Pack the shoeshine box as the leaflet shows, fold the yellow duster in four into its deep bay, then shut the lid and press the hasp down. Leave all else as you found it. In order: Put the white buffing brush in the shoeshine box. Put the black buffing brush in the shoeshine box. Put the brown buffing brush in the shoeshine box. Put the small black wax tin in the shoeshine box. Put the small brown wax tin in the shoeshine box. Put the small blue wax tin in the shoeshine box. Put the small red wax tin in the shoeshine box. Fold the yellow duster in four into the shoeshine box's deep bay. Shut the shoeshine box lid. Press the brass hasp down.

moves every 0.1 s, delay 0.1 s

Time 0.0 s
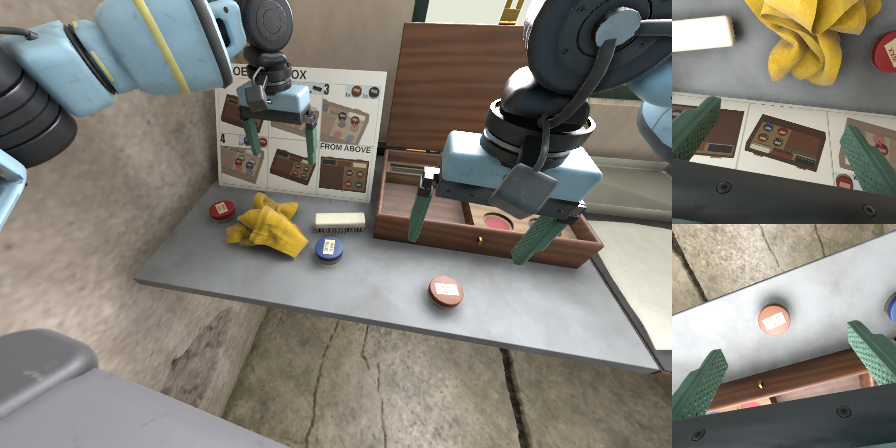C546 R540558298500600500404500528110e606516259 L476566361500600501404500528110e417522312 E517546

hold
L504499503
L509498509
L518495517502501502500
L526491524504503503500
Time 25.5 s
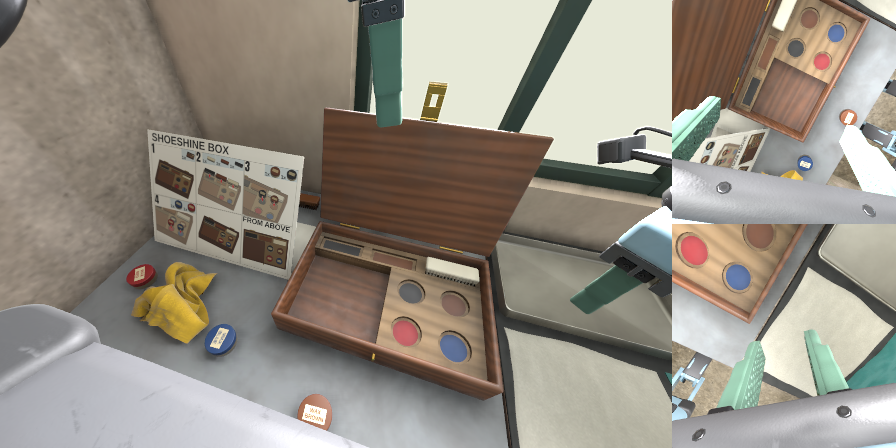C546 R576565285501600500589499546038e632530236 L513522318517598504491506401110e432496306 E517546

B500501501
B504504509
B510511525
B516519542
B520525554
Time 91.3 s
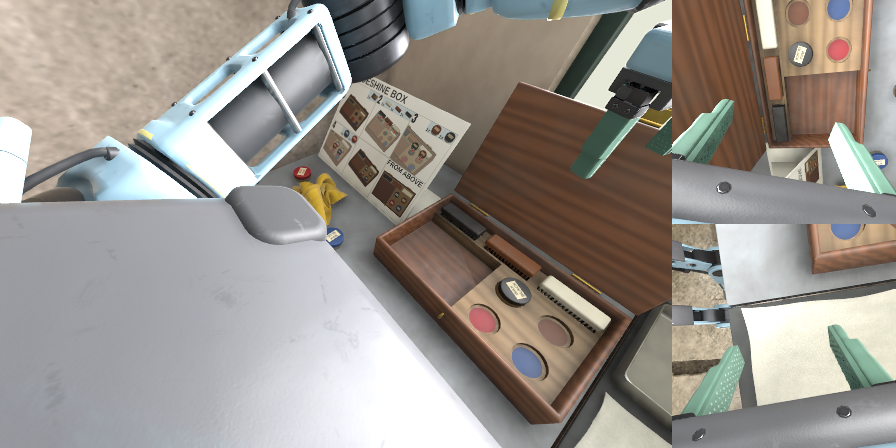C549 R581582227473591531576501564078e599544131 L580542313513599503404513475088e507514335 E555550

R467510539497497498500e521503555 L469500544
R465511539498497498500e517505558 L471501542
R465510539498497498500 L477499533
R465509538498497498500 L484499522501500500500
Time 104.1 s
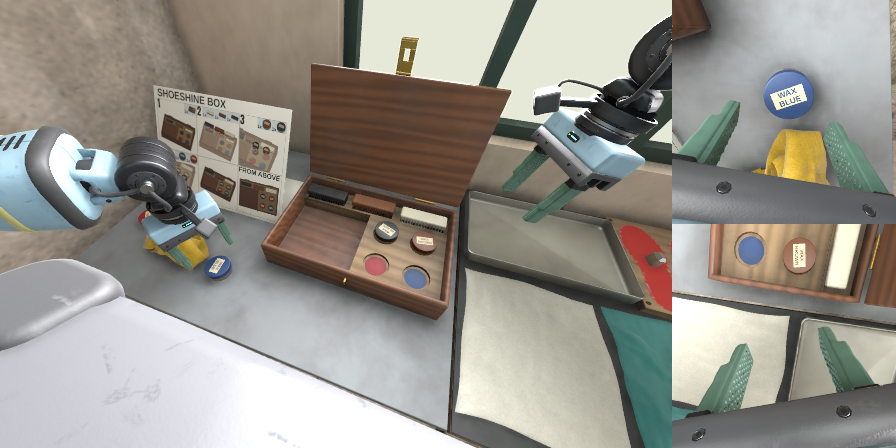C550 R575571323476597499497500600061e618536254 L435610322500600500425500434078e367544286 E520550

L503520494
L502521494
L502519497
L501515499500501500500
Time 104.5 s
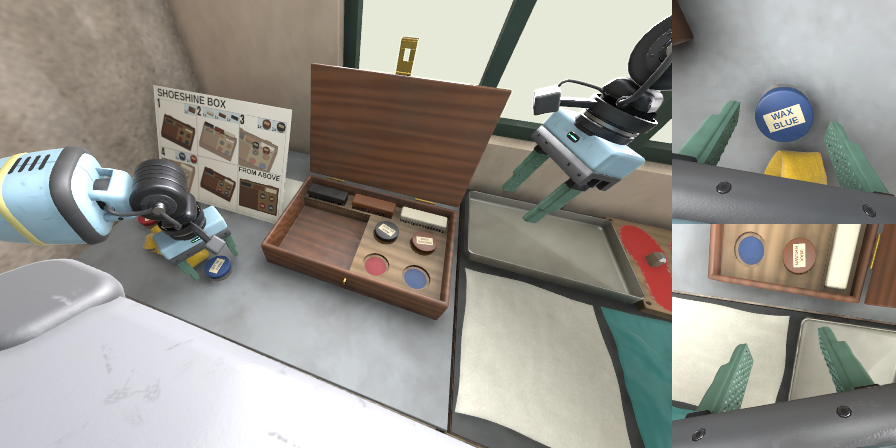C550 R575571323476597499497500600061e618536254 L436618319500600500425500434078e368546287 E520550

L500508500
hold
hold
L500500500501500500460
L500500500501500500460
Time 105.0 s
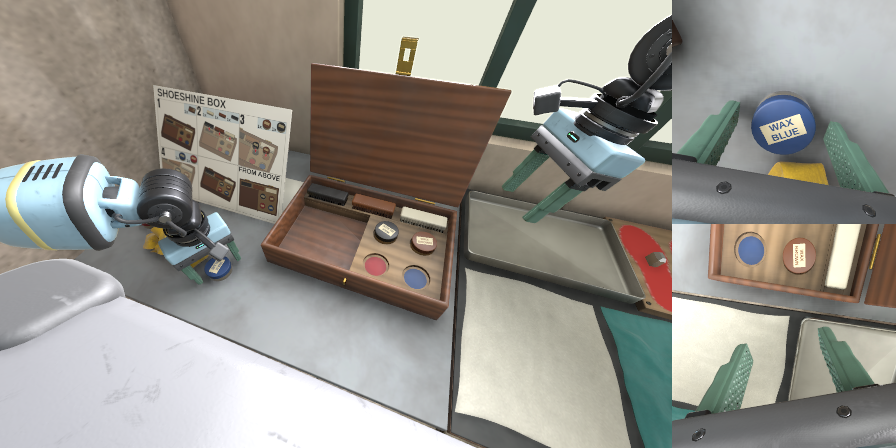C550 R575571323476597499497500600061e618536254 L436621319500600500424500435078e369547287 E520550

L500500500500500500460
L500500500500500500460
L500500501500500500490
L500500500500500500490
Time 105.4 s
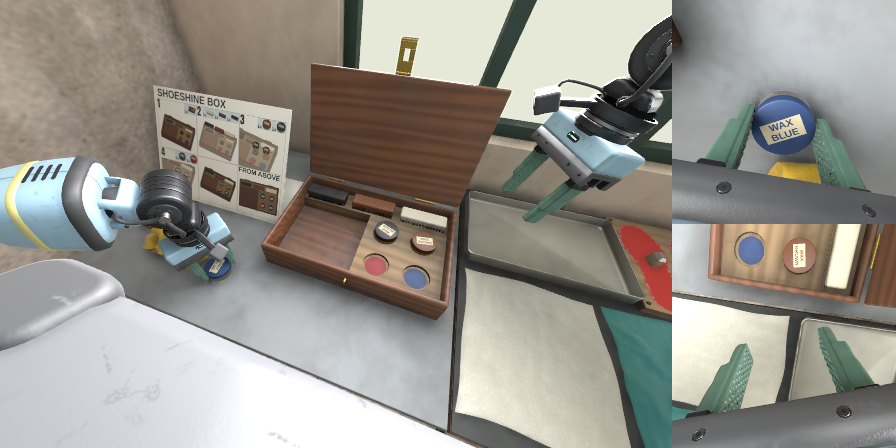C550 R575571323476597499497500600061e618536254 L436621319500600501424500435052e368547287 E520550

L500500500500500500490
hold
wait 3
L500491500
L502481500
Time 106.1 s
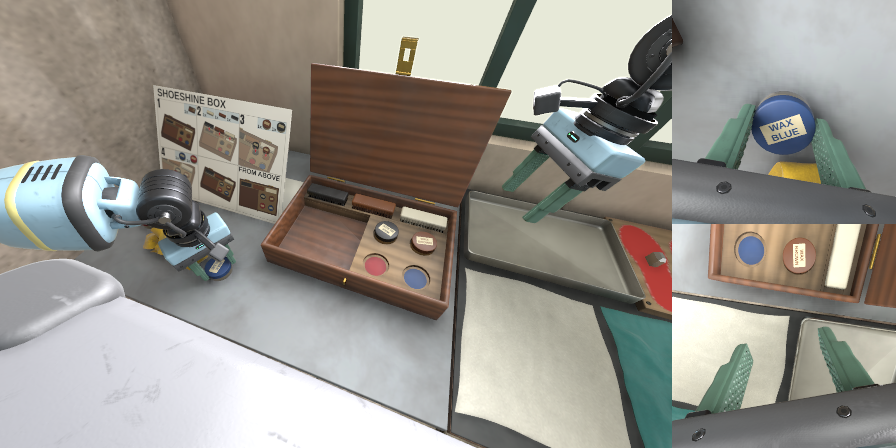C550 R575571323476597499497500600061e618536254 L436621319500600500424500435052e368547287 E520550

L510472498500501500500e501491504
Re500496500 L520468495499502500500
L535470493499503500500
L546477491499504500500
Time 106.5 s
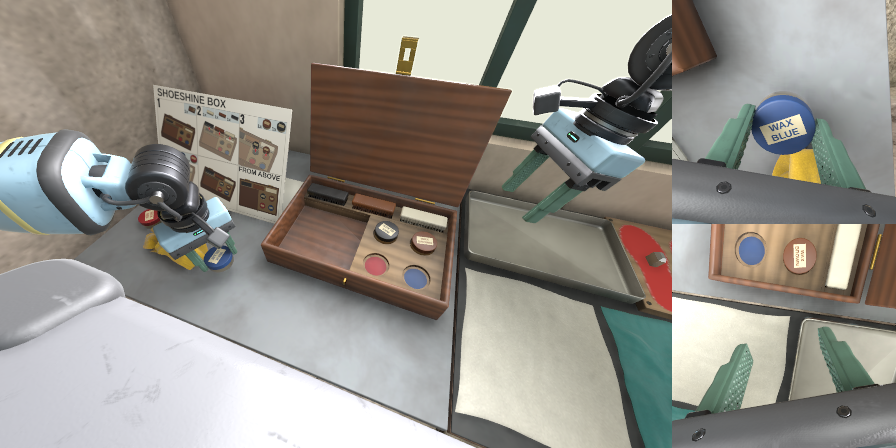C550 R575570322476597499497500600061e618535254 L442608318500600500423500436052e370544289 E520550

L552482490500504500500
L553485490500504499500
L554487490499504499500e546497537
L554489491499504499500e550495534
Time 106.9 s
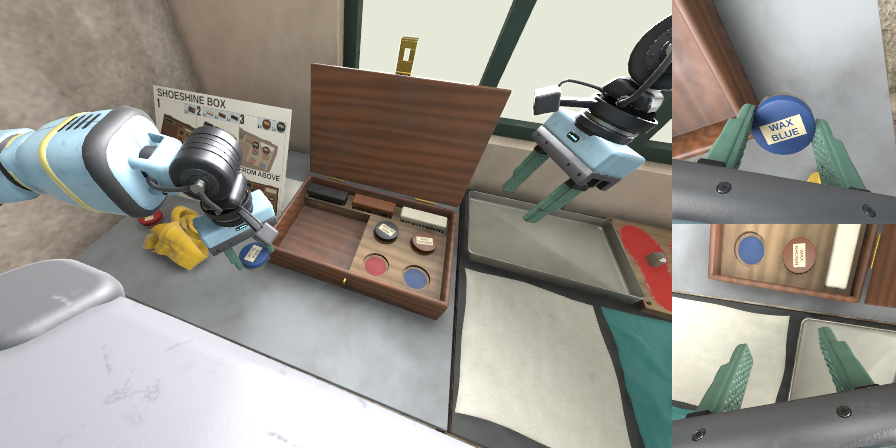C550 R575571322476597499497500600061e618535253 L461601314500600500420500441052e385544305 E520550

L554490492500504500500e552496530
L554490494500504499500e554497525
L554491494499504499500e555497520
L554492495500504499500e555497515
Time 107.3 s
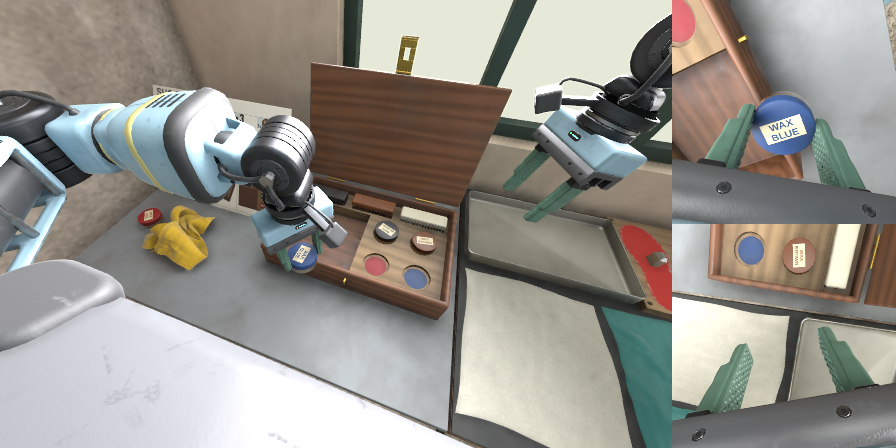C550 R575570322476597499497500600061e618534253 L488596310500600500416500446052e408541319 E520550

L554493498500505499500e556496510
L554496499500505500500
L554498500500504500500
L554500502500504499500
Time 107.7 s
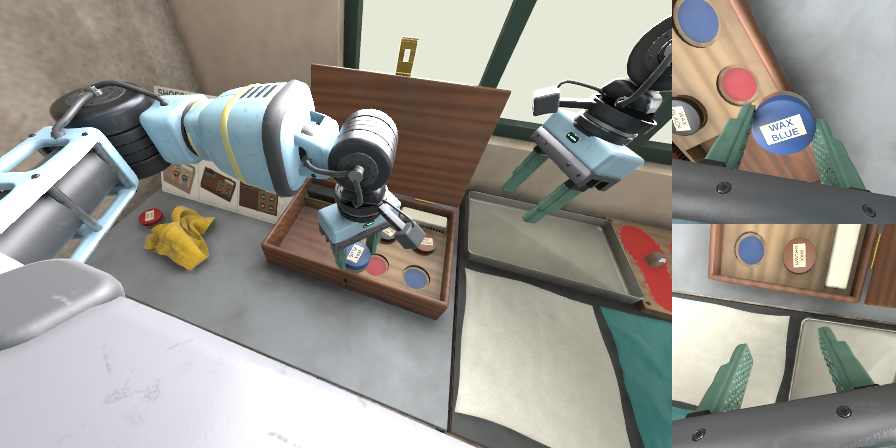C550 R575571323476597499497500600061e618535253 L509594310499600500413499452052e433541324 E520550

L551506504500505499500
L546513505501504499500
L533516504501503499500
L519515504
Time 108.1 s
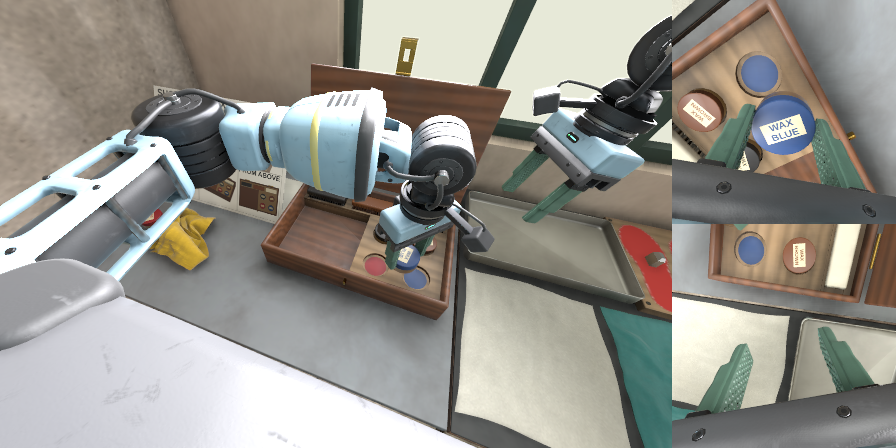C550 R575571323476597499497500600061e618535253 L533598311500600500409500458052e455542322 E520550

L508510503
L501504501500500500500
hold
hold
hold
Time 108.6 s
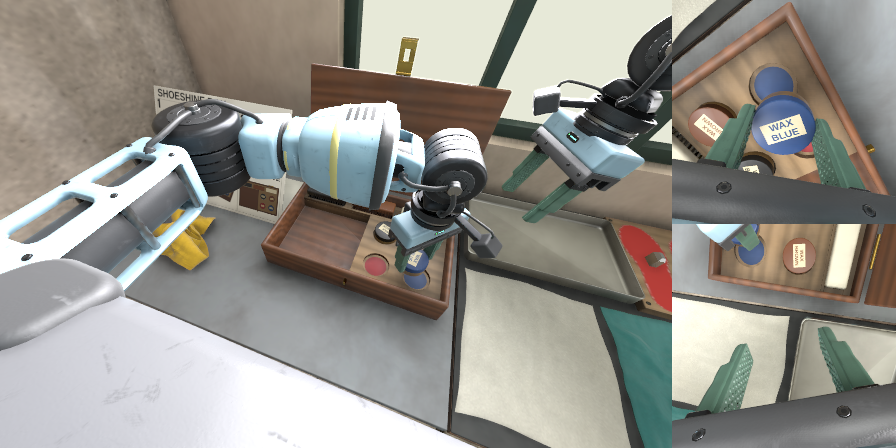C550 R575571323476597499497500600061e618535253 L536601312500600500409500458052e460545321 E520550

hold
L506503499
L511507498
L511513497
L508517498
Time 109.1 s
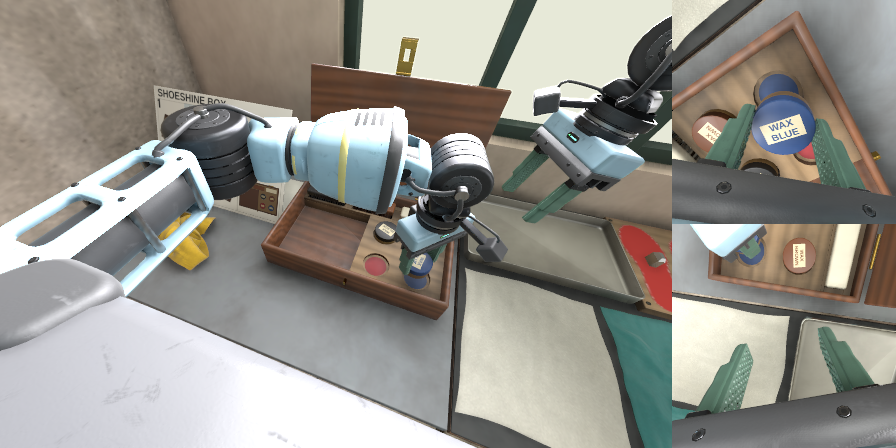C550 R575571323476597499497500600061e618535253 L539602311500600500409500458052e462546320 E520550

L505516499501500500500
L502513500
L500510500
L500508500
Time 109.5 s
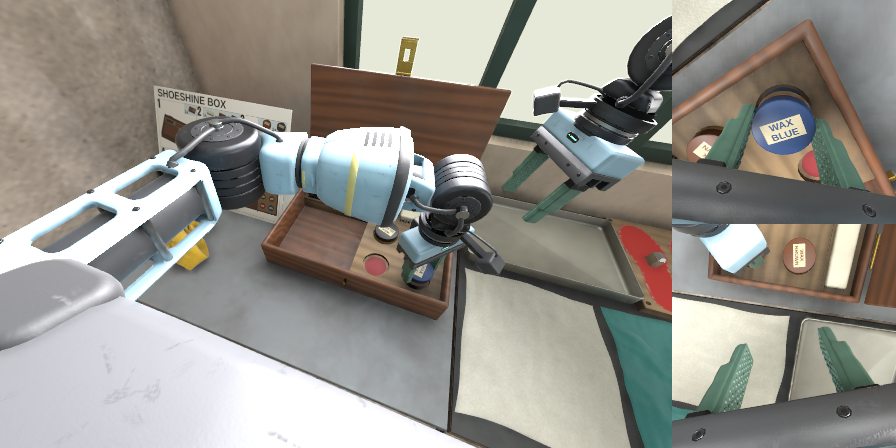C550 R575571323476597499497500600061e618535253 L541610311500600501409500458052e465549319 E520550

L500507500
L500507500
L500504500
L500501499500500500510
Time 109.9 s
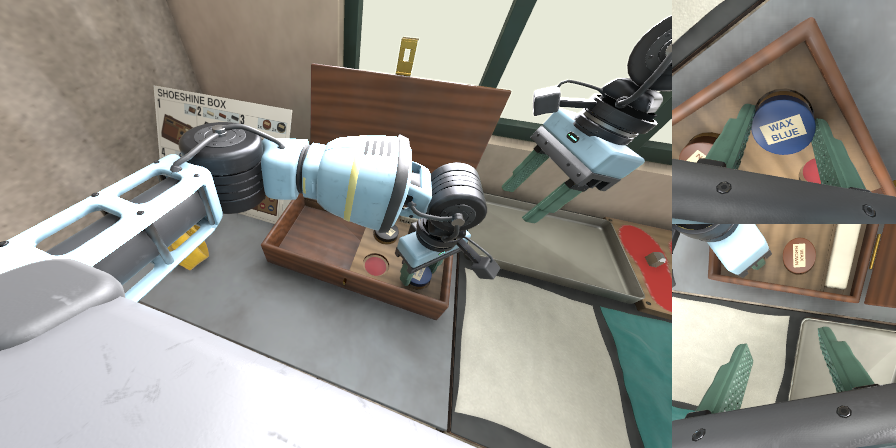C550 R575571323476597499497500600061e618535253 L541613311500600501409500458052e465551319 E520550

L500500499500500500509
L500500500
hold
hold
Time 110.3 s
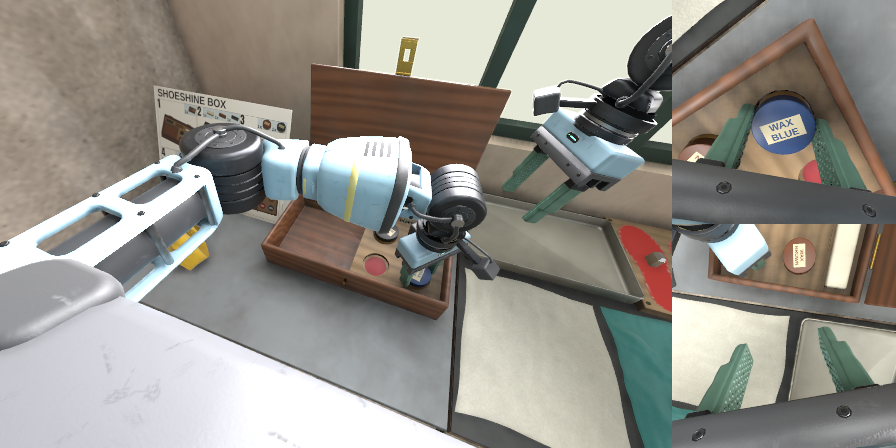C550 R575571323476597499497500600061e618535253 L541613311500600501409500458060e465551319 E520550

hold
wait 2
L500492500
L498482500500499500517
L489475503499495500500
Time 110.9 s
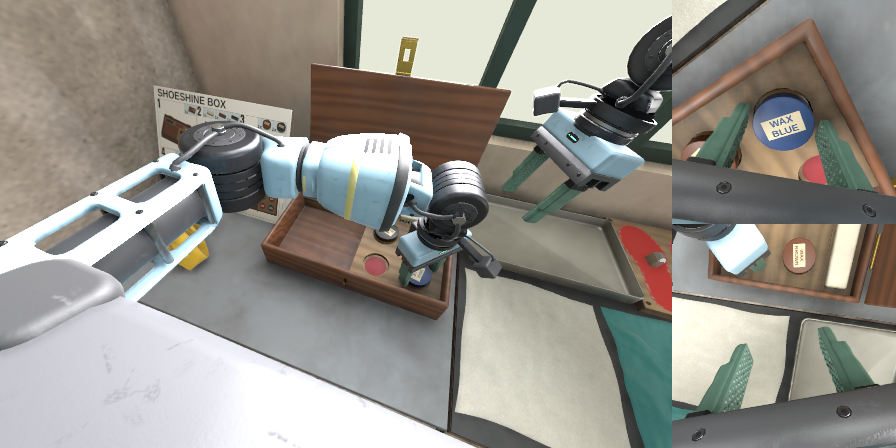C550 R575571323476597499497500600061e618535253 L541610311500600501409500458062e465550319 E520550

L478474507499491500500
L464479510500487500500
L454487513500485500500e454490510
L449493514500485500500
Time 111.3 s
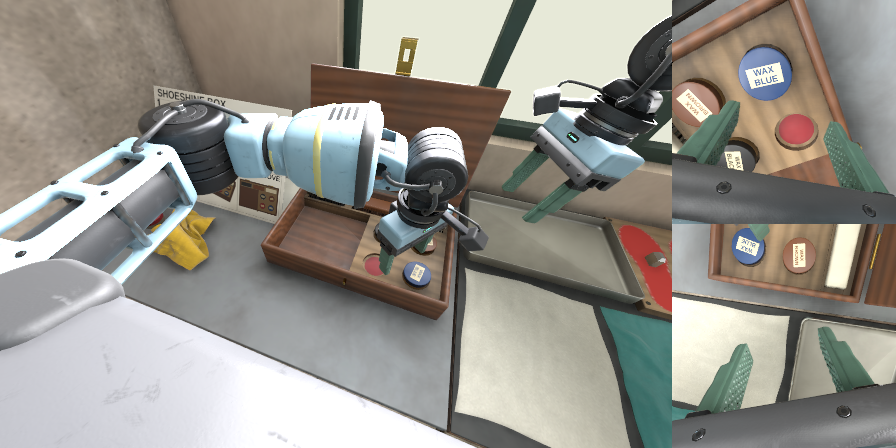C550 R575571323476597499497500600061e618535253 L529601314500600501417501445078e455545322 E520550

L448496514499486501500
L448496514499487501500
L449498513500487500500
L448498513500486500500
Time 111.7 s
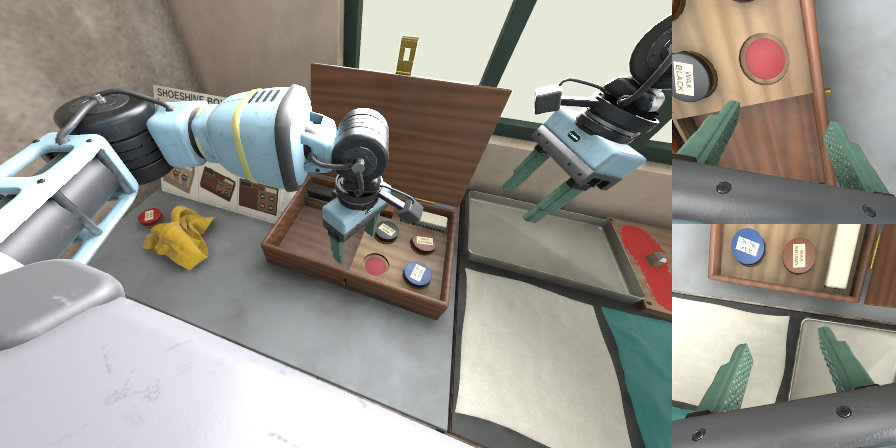C550 R575570322476597499497500600061e618535253 L506598320500600500430500428078e432543324 E520550

L448498514500486501500e450496489
L448499514500487501500e451495486
L449499514500487500500
L448499513499487500500
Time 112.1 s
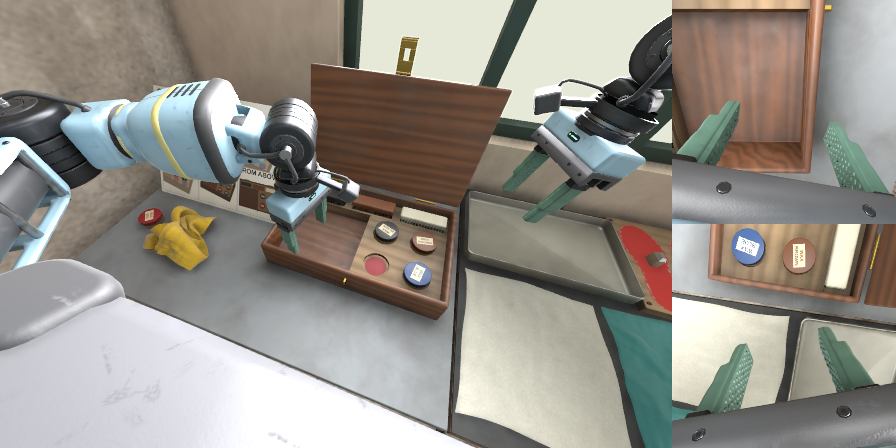C550 R575571322476597499497500600061e618534253 L484598326500600500447500415078e409542319 E520550

L447498514500487501500
L448499514500487501500
L448499515500487500500
L448499514500488500500e466496472
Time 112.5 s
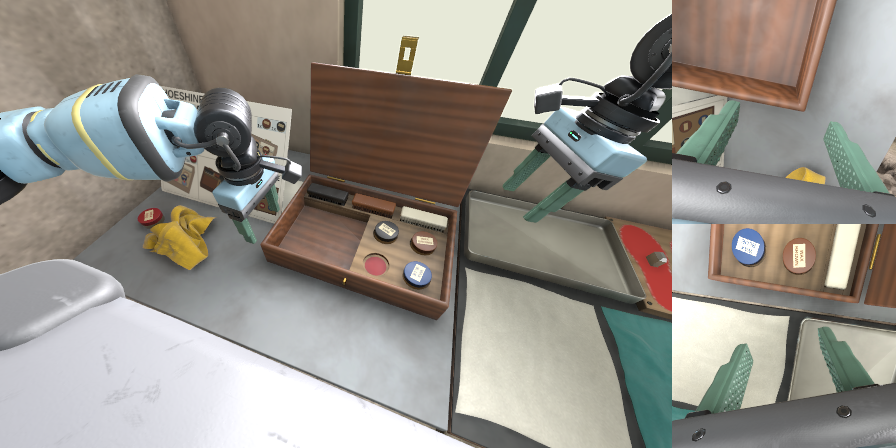C550 R575570322476597499497500600061e618534253 L464597331500600500463500407078e390542309 E520550

L448499514500488501500
L449498515500488501500
L448499515500488501500
L448499515500488500500
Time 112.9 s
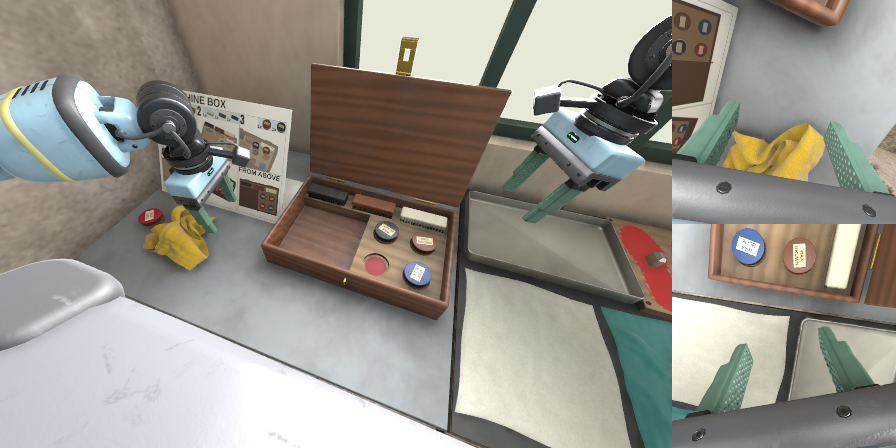C550 R575571322476597499497500600061e618535253 L438597338500600500483500401078e376541297 E520550

L447499515500488500500
L448499516500488501500
L449500516500488501500
L450502516501489501500
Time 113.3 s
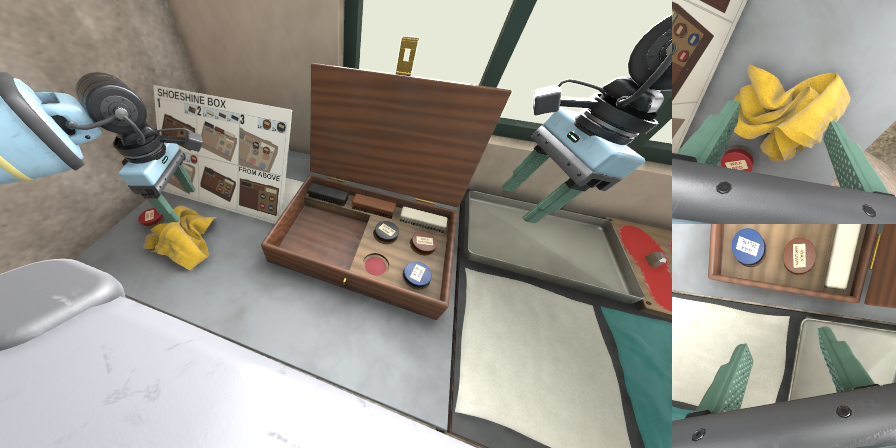C550 R575571322476597499497500600061e618535253 L416596345500600499501499400078e368541286 E520550

L449503517501489500500
L449505517500489500500
L451508517500489501500
L456516516500489501500
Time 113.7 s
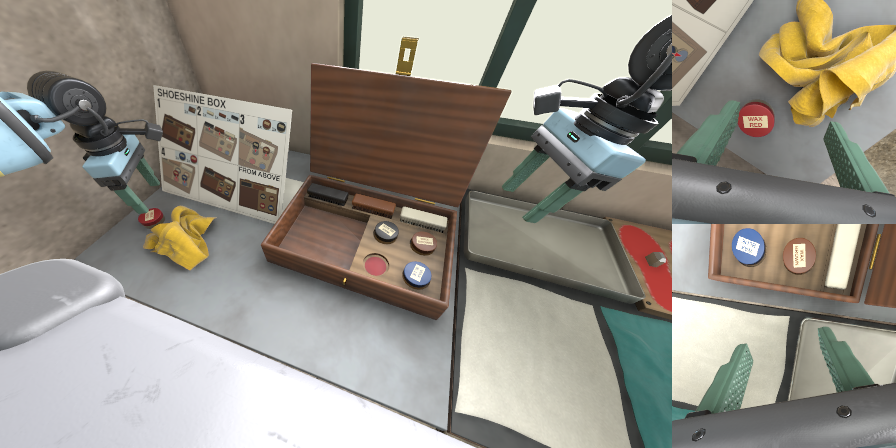C550 R575571323476597499497500600061e618535253 L394598353501600500519499402078e365541281 E520550

L464523513500490500500
L478524508501493500500
L492521503501496501500
L500512501
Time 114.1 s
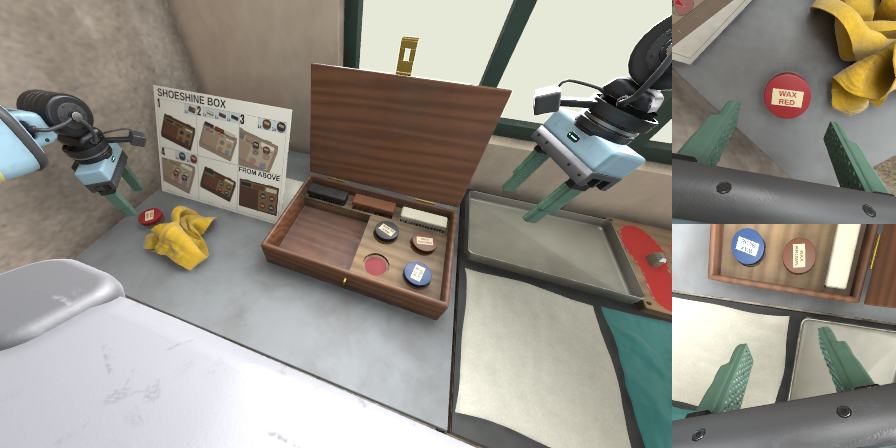C550 R575571322476597499497500600061e618535253 L381607357501600500531500405078e365543282 E520550

hold
hold
hold
L502507499
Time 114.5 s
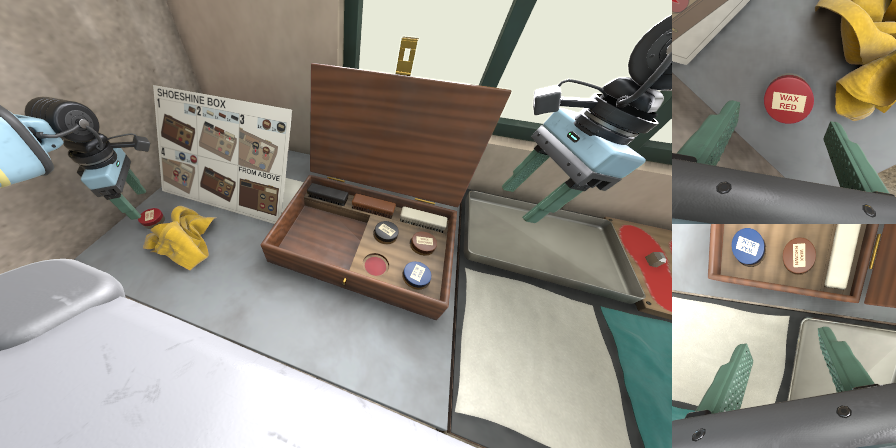C550 R575571322476597499497500600061e618535253 L381609358500600500532500405078e365543283 E520550

L504515499
L504520499
L503521499
L502519500
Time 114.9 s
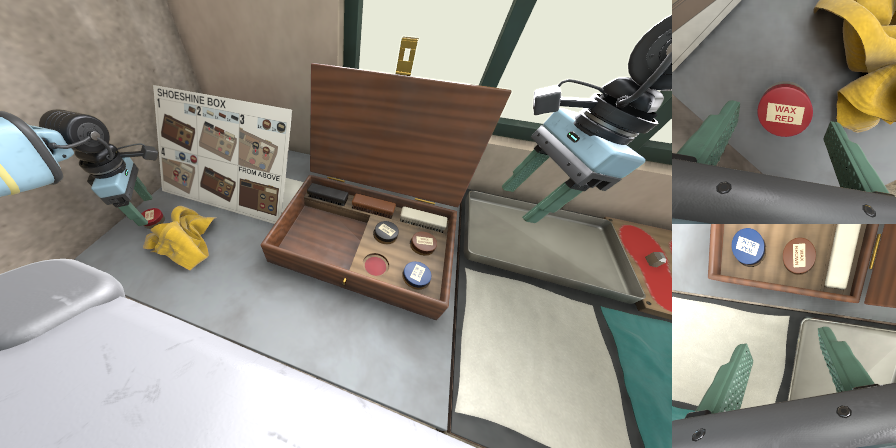C550 R575571322476597499497500600061e618535253 L382616357500600500532500405078e366544283 E520550

L501514500
L500508500
hold
hold
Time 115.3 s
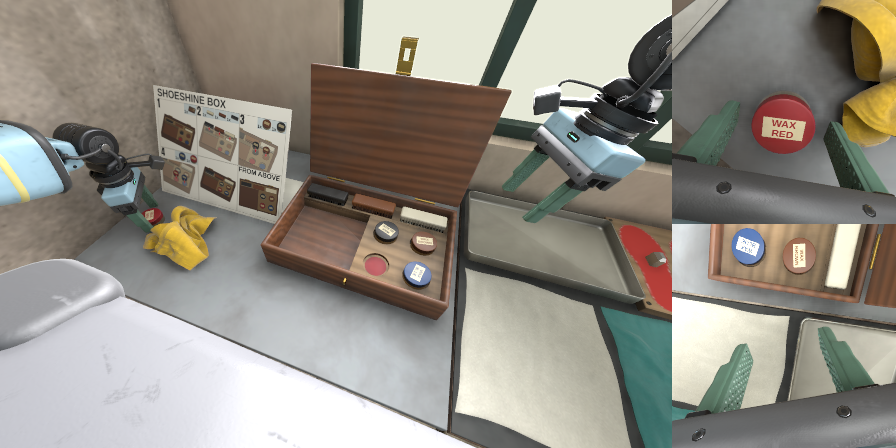C550 R575571322476597499497500600061e618535253 L382621357500600500532500405078e367545284 E520550

L500500500500500500460
L500500500500500500460
L500500500500500500460
L500500500500500500460
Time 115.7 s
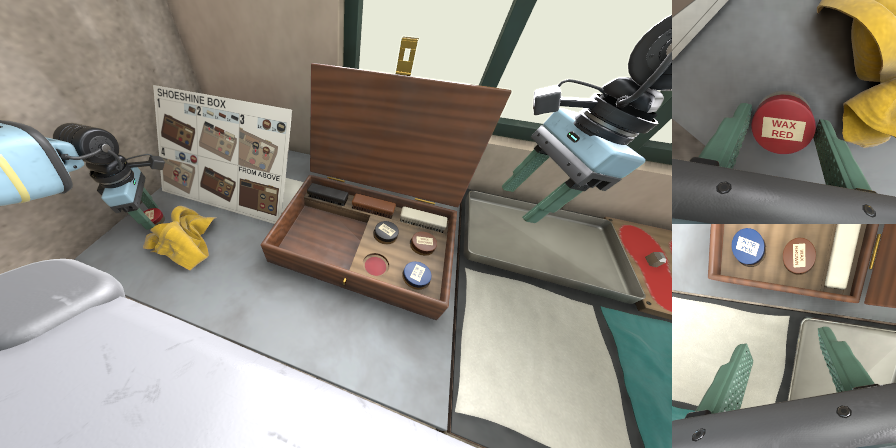C550 R575571322476597499497500600061e618535253 L382621357500600500532500405053e367545284 E520550

L500500500500500500490
L500500500500500500490
L500500500500500500490
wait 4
L500491500
L501481500
L503468501
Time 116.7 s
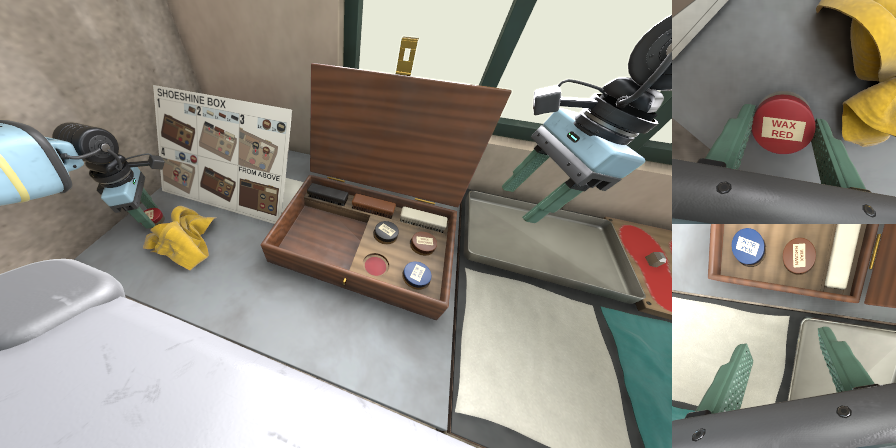C550 R575571322476597499497500600061e618535253 L383620357500600500532500405052e366545284 E520550

L507460502
L516456505500501500500
L526457508
L536461511500502500500
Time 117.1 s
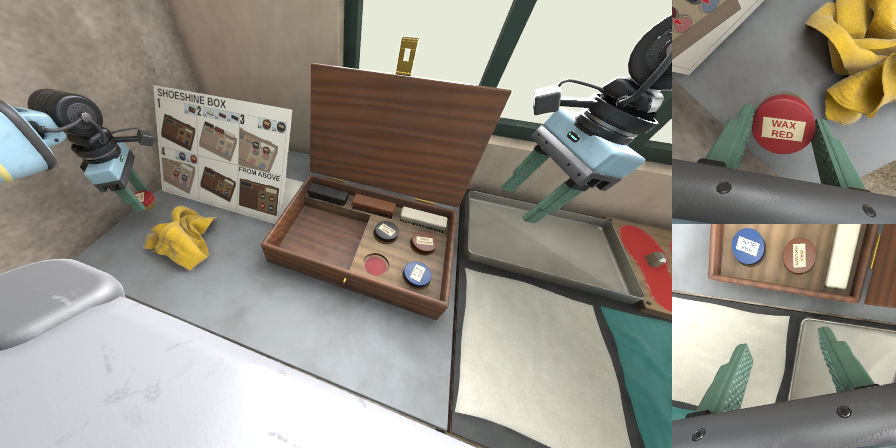C550 R575571323476597499497500600061e618535253 L386604358500600501531501405052e366543284 E520550

L542467511
L546473510501502500500e516493523
L548477510501502500500e519494524
L550481508501502500500e520498523
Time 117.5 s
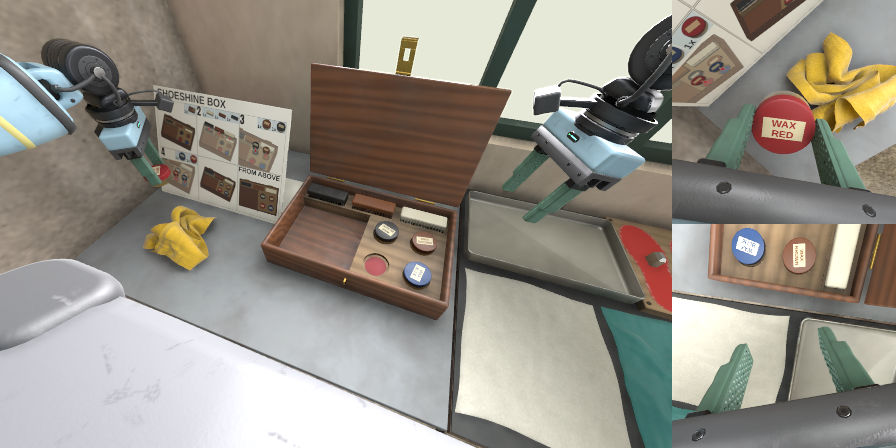C550 R575571322476597499497500600061e618535253 L401590362500600501529501404052e372541292 E520550

L553486505e521497522
L553488503500501499500
L554489501501501499500
L554493496
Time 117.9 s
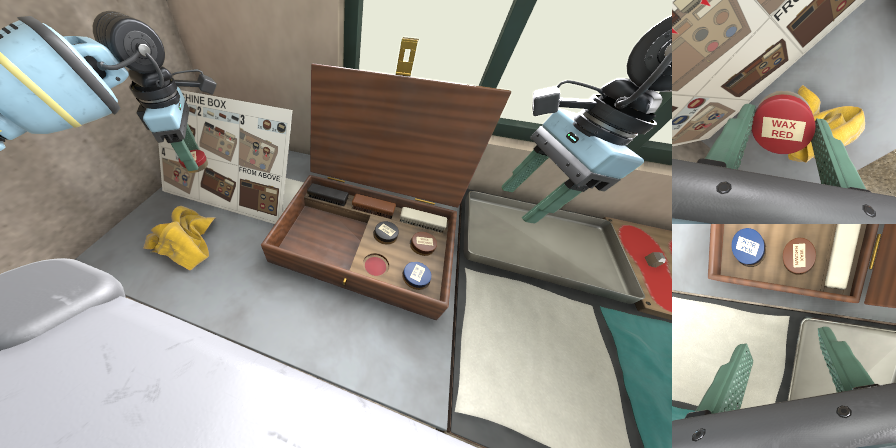C550 R575571323476597499497500600061e618535253 L426581365499600502526503404052e382540303 E520550

L554496493
L553498490
L553500487
L552502483499499499500e526498515
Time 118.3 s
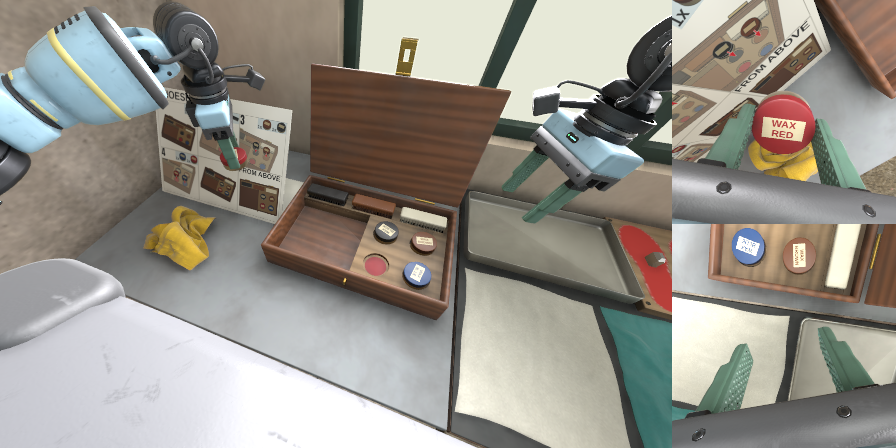C550 R575571323476597499497500600061e618535253 L449579362499600504526504404052e393540311 E520550

L551504480499498499500e526499514
L550505477499497499500e527500513
L548508474499497500500
L546509472499497499500
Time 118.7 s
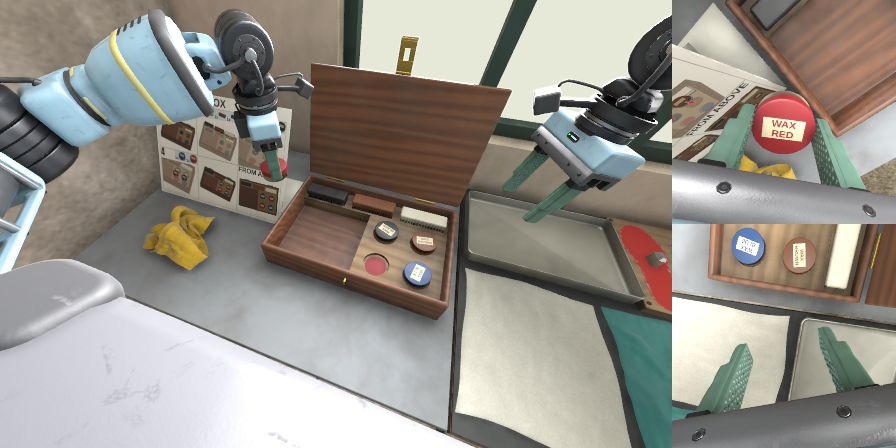C550 R575571322476597499497500600061e618535253 L472581354499600503529503404052e405539317 E520550

L545512471499497499500
L544513470499497499500
L542515469499496499500
L541517468499496499500
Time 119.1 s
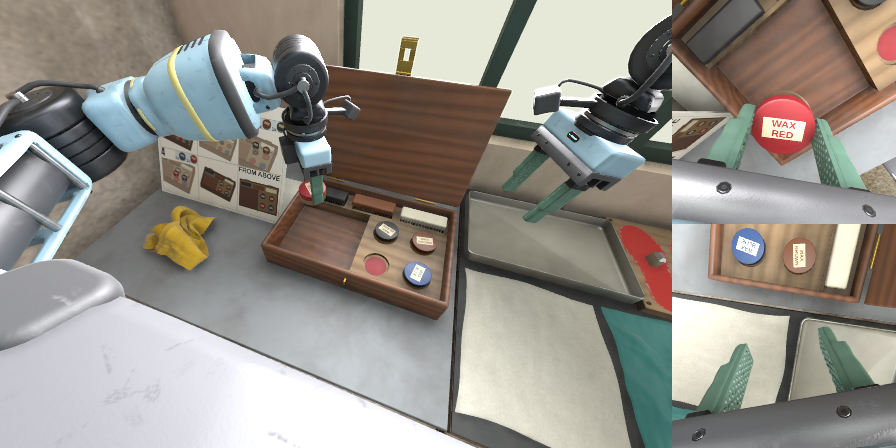C550 R575571322476597499497500600061e618535253 L489585343499600502533502406052e417542322 E520550

L540518468498496500500
L538521469498496500500
L534522473499497499500e530509501
L526521481499498499500
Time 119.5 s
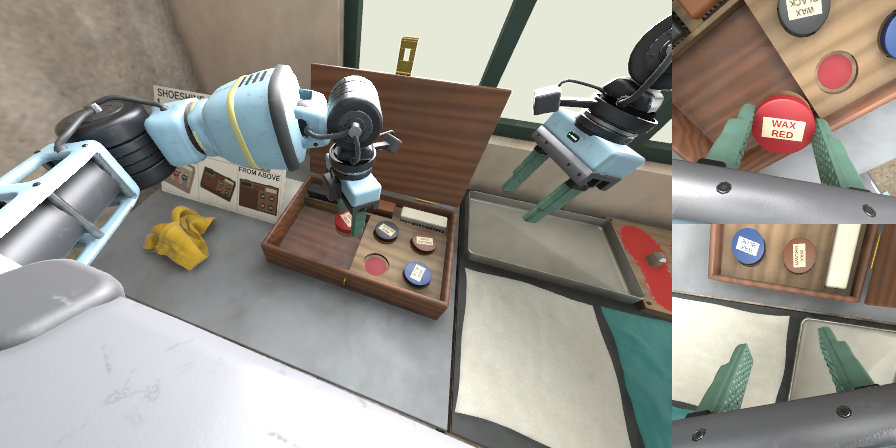C550 R575571322476597499497500600061e618535253 L509594327500600500539500408052e432546324 E520550

L516516490
L507509496500499500500
hold
hold
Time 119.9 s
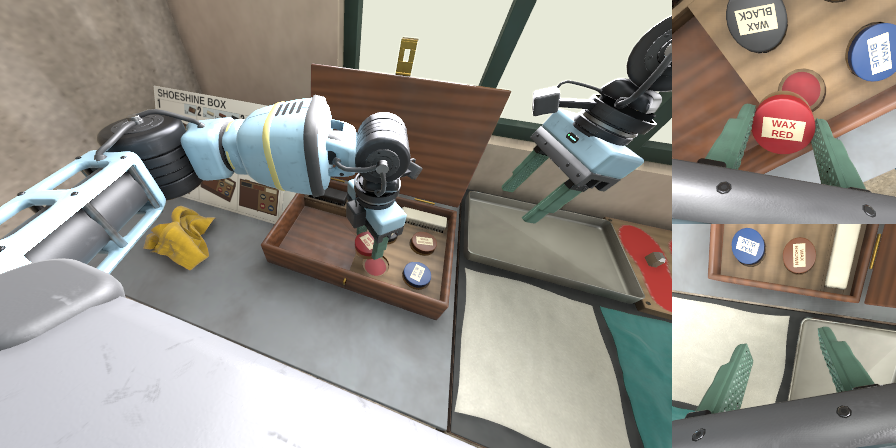C550 R575571323476597499497500600061e618535253 L517601322500600500542500409052e440550324 E520550

hold
L500500500
L503501498
L508504495
L511509493
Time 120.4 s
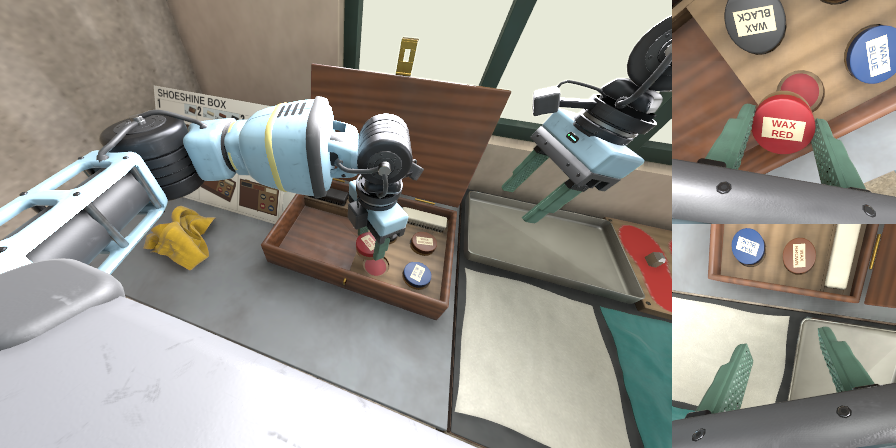C550 R575571323476597499497500600061e618535253 L517601321500600500542500409052e440550324 E520550

L510515493
L507516495500500499500
L503515498
L500512500
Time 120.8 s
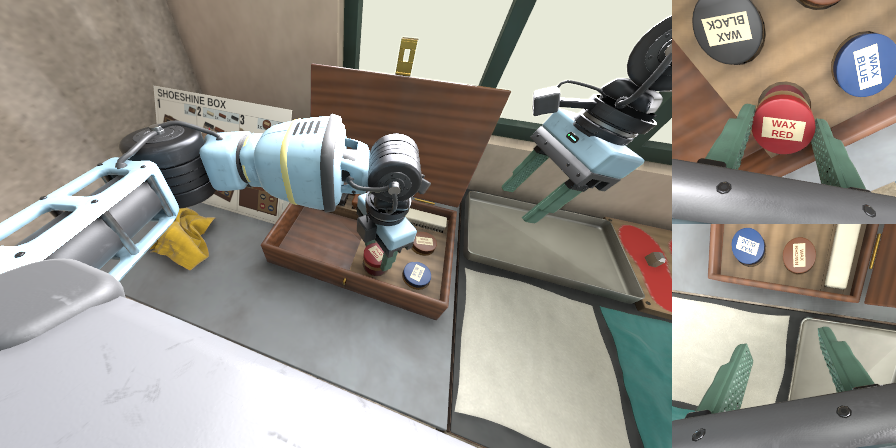C550 R575571323476597499497500600061e618535253 L521608319501600500542500409052e444553323 E520550

L500510500
L500508500
L500507500
L500505500
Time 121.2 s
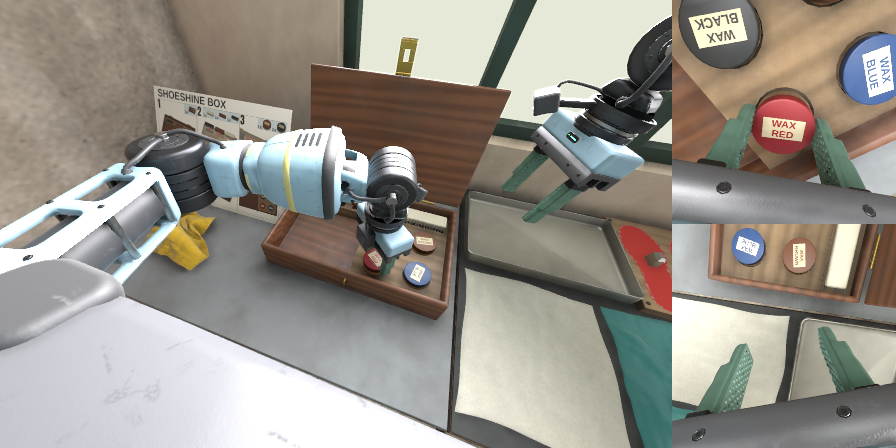C550 R575571323476597499497500600061e618535253 L522612319501600500542500409052e444555323 E520550

hold
L500501500500500500510
L500501500500500500509
hold
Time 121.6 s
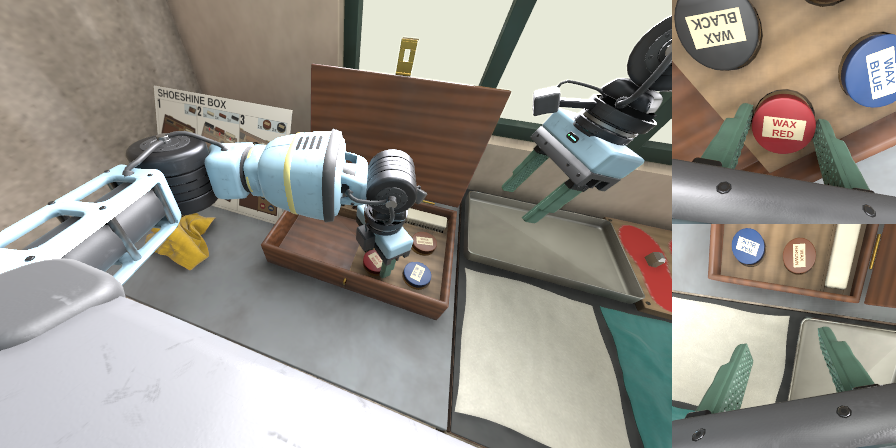C550 R575571323476597499497500600061e618535253 L522613319501600500542500409062e444556323 E520550

hold
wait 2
L500493500
L500486500
L500479500
